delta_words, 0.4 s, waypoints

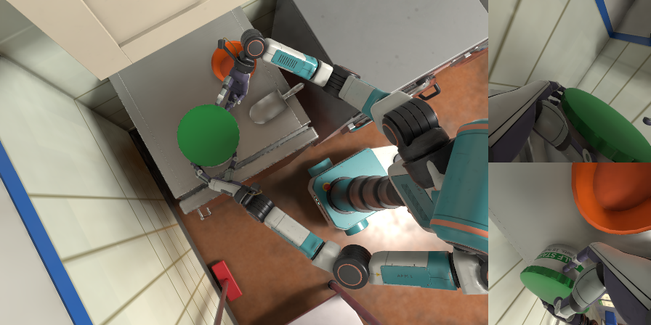R -81 1100 314, -50 1 -87, 1 100 1, 80, tips 14 7 122, 26 68 124, 4 136 110, -12 61 120, -16 28 70. L -99 1128 141, -26 26 93, 97 12 23, 93, tips 20 20 118, 23 -118 111, 5 -110 121, -13 -105 120, -28 -102 98. Camera 1207, 0 99 11, 100 0 0

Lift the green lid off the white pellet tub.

R left 2 up 18 near 2 tipaway 3 tipright 1 open 1t500501500i502500500m500501499r499496500l500500500 L away 2 tipaway 1t500500500i500500499m500504501r500499500
